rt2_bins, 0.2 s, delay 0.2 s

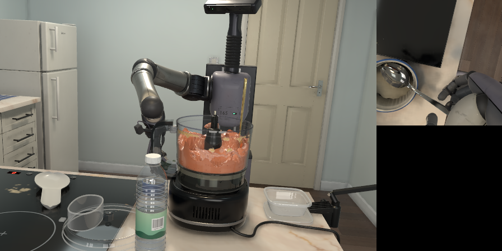R 579 -191 33, 37 61 -70, -50 -50 -70, 14, tips 14 21 90, 14 58 92, 5 36 62, -8 33 55. Camera 1597 -39 408, -97 -9 -21, -10 99 5

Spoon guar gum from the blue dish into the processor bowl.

0 128 128 128 128 128 128 239 128 128 128 128 125 128 128 128 128 128 128 128
